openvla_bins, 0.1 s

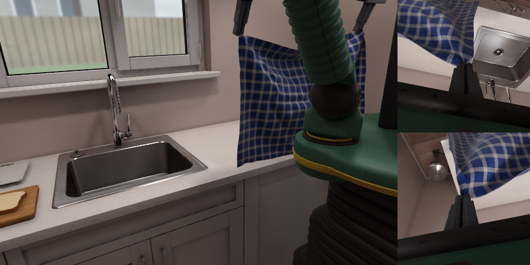R 636 -415 1011, -11 79 60, -90 18 -40, 2. L 122 -313 779, -11 79 60, -90 17 -40, 3. Base. Camera 1339, -5 -95 -30

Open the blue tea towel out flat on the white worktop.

128 128 128 128 128 128 8 128 128 128 128 128 128 12 128 128 128
